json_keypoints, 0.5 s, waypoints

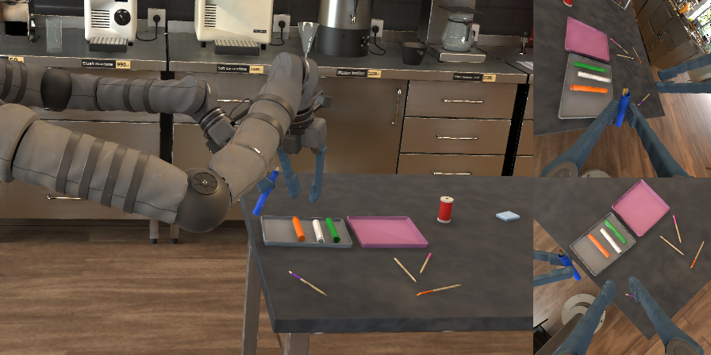R 667 -307 156, 29 9 -95, 44 -90 5, 26. L 669 -177 122, 26 -74 -62, -66 -60 45, 14. Camera -271 -1370 699, 58 74 -35, 80 -60 7
{"right": {"points": [632.2, -317.3, 270.6, 656.8, -286.4, 155.0, 677.1, -327.8, 157.5]}, "left": {"points": [637.8, -87.4, 195.6, 658.2, -186.8, 129.3, 680.2, -166.5, 114.2]}}

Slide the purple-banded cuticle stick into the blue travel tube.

{"right": {"points": [620.1, -387.7, 172.8, 595.2, -357.6, 52.6, 648.6, -416.7, 53.1]}, "left": {"points": [623.5, -48.0, 205.3, 647.6, -143.4, 136.0, 660.9, -131.3, 126.8]}}
